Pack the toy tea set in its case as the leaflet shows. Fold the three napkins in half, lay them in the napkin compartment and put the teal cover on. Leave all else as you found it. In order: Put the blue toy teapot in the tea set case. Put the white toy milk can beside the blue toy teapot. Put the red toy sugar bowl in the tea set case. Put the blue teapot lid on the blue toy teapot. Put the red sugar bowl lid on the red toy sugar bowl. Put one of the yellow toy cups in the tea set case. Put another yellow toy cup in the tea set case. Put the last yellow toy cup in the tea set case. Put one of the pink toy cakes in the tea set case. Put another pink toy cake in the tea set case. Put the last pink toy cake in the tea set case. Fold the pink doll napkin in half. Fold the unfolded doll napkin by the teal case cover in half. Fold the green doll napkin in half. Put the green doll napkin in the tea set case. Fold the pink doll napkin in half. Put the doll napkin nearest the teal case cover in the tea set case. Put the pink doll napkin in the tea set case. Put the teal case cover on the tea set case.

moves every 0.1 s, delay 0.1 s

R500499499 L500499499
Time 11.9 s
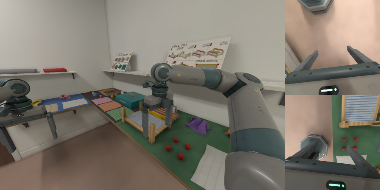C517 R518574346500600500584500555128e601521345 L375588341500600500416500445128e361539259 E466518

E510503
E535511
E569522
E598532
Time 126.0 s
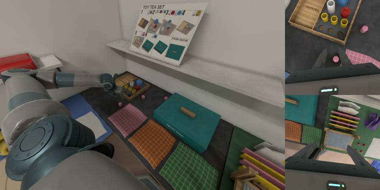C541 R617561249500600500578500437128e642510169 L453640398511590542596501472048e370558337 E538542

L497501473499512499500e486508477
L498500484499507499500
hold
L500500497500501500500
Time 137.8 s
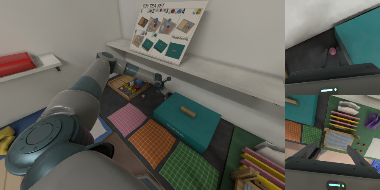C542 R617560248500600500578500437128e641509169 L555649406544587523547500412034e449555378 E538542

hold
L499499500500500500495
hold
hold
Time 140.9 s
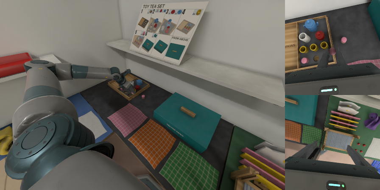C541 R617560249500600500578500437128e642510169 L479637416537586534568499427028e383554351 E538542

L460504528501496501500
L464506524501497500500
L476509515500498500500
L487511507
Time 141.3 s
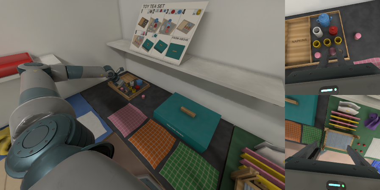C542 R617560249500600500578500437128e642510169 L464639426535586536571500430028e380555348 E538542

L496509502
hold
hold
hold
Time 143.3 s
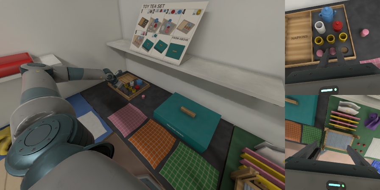C542 R617560249500600500578500437128e642510169 L461646428535587536572500431028e381556349 E538542

hold
hold
hold
L500499499501500500510
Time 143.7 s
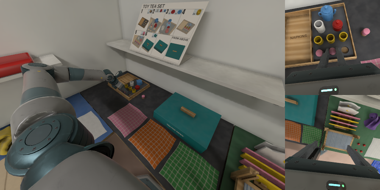C542 R617560249500600500578500437128e642509169 L461647428535587536572500431028e381556349 E538542

L500499499501500500507
hold
hold
hold
hold
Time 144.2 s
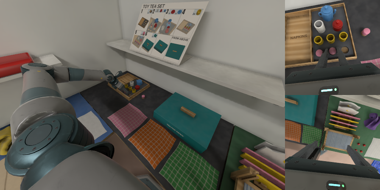C542 R617560249500600500578500437128e642510169 L461647428535586537572500431035e381556349 E538542

L498493497
L497486496499500500500
L497478493
L501475490499500500504
L516480485499500501500
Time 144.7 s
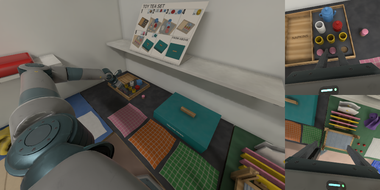C542 R617560249500600500578500437128e642509169 L461644427535587536572500431035e379556347 E538542

L533488481498500502508
L546494479498500503500
L550497479497500503503
L551498479
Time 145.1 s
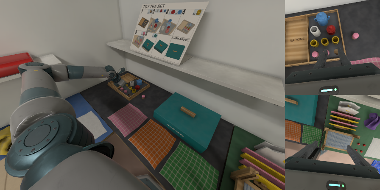C541 R617560249500600500578500437128e642510169 L470639421533588534572500431043e382555350 E538542

L551499480e532495527
L551502481e535496527
L549503483500500500504e537497526
L542503485e533499522
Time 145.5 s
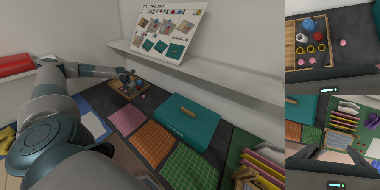C542 R617560249500600500578500437128e642510169 L488639414532589533572500431046e393554358 E538542

L532502489
L519500493
hold
hold
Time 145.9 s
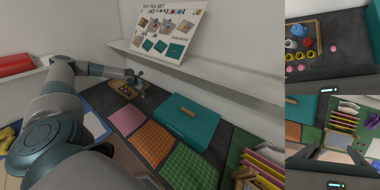C542 R617560249500600500578500437128e642510169 L501640410531589533572500431050e402554364 E538542

hold
hold
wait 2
L499499500
hold
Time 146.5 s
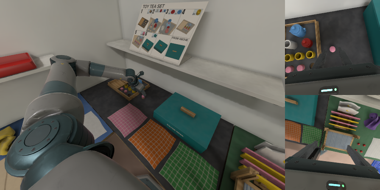C542 R617560249500600500578500437128e642510169 L501640410532589533572500431050e402554365 E538542

hold
hold
L501504500500500500497
L502510502500500501494
L504517504
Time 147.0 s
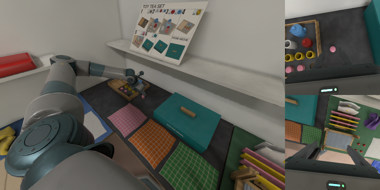C542 R617560249500600500578500437128e642510169 L501640410532589533572500431047e402554365 E538542

L505521505500501500500
L505520505
L504516503
hold
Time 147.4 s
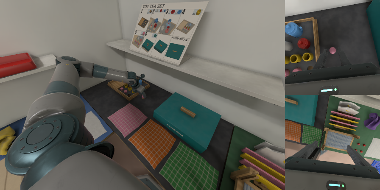C542 R617560249500600500578500437128e642510169 L503648412531589532572500430044e406556367 E538542

L500503500500500500497
hold
hold
hold
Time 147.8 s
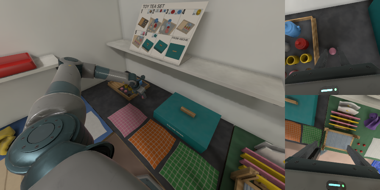C542 R617560248500600500578500437128e642510169 L503650412531589532572500430041e407557367 E538542

hold
L500498499
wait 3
L500499499500500500493
hold
hold
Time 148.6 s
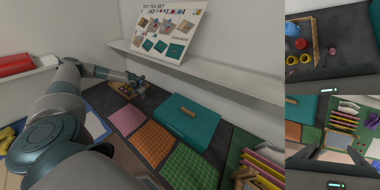C542 R617560248500600500578500437128e642510169 L503650412531589532572500430034e407557367 E538542

hold
L500499499501500500495
hold
hold
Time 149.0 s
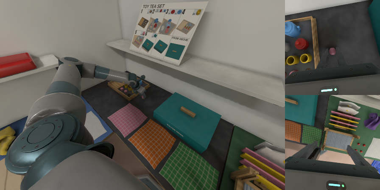C542 R617560249500600500578500437128e642510169 L504650412531589532572500430029e407557367 E538542

hold
hold
L499499499500500500495
hold
hold
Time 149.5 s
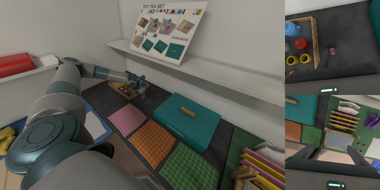C542 R617560249500600500578500437128e642510169 L504650412531589532572500430028e407557367 E538542

hold
L500493500
L500486500
L500476499
L497471499e494489498
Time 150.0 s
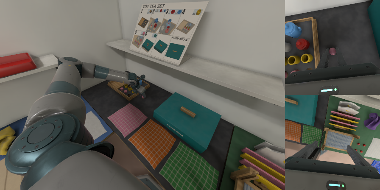C542 R617560248500600500578500437128e642510169 L504648412531589532572500430028e407557367 E538542

L484473499e484490492
L469480501500499500500e473494485
L458488503e466499480
L453493505e464502477
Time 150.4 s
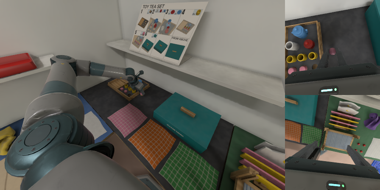C542 R617561248500600500578500437128e641510169 L499639413531589533572500430028e400554364 E538542

L452496508e468503478
L453499510e471503478
L456503511e476502481
L462507509
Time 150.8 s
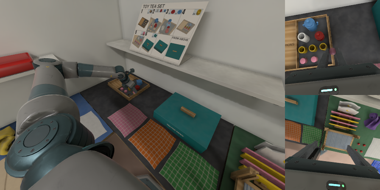C542 R617560249500600500578500437128e642510169 L482637416531589533572500431028e388554355 E538542

L474511506500499500500
L487512502
L496508500
L500503500
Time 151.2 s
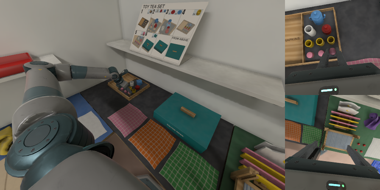C542 R617560249500600500578500437128e642510169 L472642419531589533573500431028e383555351 E538542

hold
hold
hold
L499499498
L500500498500501500500
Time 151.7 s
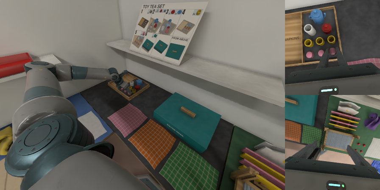C542 R617560249500600500578500437128e642510169 L471643419531589533573500431028e383555351 E538542

L500501498
L500503498
L499504498
L499506499
